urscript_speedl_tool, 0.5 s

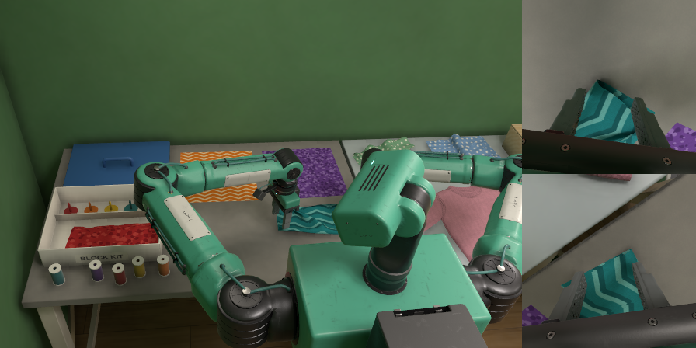R 356 1095 1079, 0 100 0, -29 0 -96, 55. L 113 1094 1064, -1 100 1, -44 -1 90, 55. Base. Camera 1136, 3 66 75, 100 -5 0

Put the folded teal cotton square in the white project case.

speedl(in_tool([0.017, 0.043, 0.006, 0.00, 0.00, 0.67]), a=5) # right
rq_move(128) # right
speedl(in_tool([0.017, -0.042, 0.006, -0.01, 0.01, -0.67]), a=5) # left
rq_move(128) # left
set_base([0.000, 0.000, 0.000])
